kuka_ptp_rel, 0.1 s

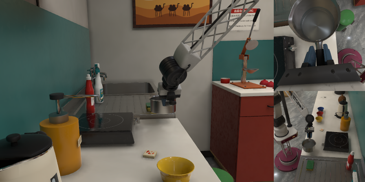R joints -16 9 -4 132 125 -36 101, 669 88 133, 42 -38 -82, -67 -74 0, 24. Camera 43 965 392, 67 -72 -19, -73 -68 -3

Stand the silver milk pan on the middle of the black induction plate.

PTP_REL {A1 -0.28, A2 -0.07, A3 -0.20, A4 -0.40, A5 0.76, A6 -0.55, A7 -0.72}
GRIP(0.9)
